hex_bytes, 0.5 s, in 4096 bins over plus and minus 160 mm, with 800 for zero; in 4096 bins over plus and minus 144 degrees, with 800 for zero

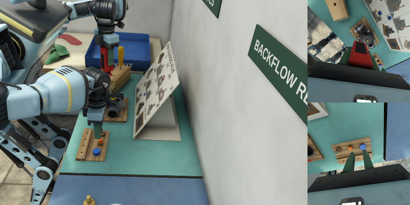R -148 611 732, 0 100 0, 4 0 -100, 24. L -160 471 1037, 0 100 0, 66 0 -75, 42. Base. Camera 703, 4 54 84, 100 -8 0

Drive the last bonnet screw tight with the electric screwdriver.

8006D580C800800800C778007F67938028007D2B5B800800800
